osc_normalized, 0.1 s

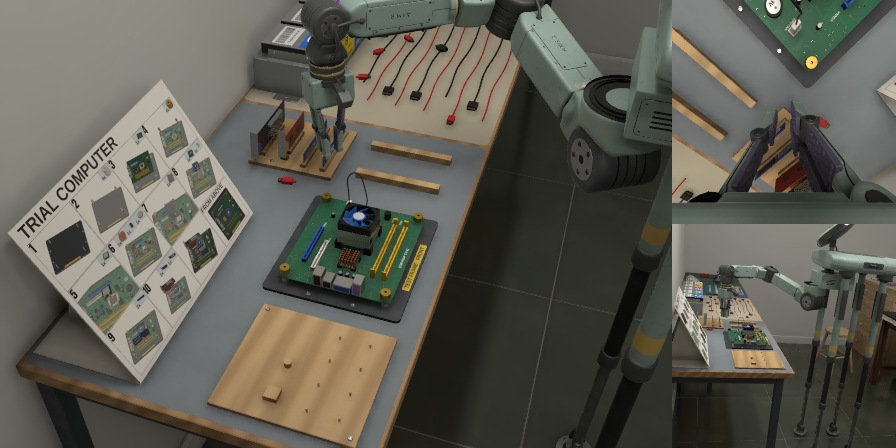R 721 -47 90, -5 6 -100, 72 69 0, 16. Base. Camera 302 1089 936, 26 -71 -65, -94 -33 -1

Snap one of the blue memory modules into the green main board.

[0.036, -0.124, -0.037, -0.025, -0.007, -0.270, 0.73, 0.000, 0.000, 0.000]
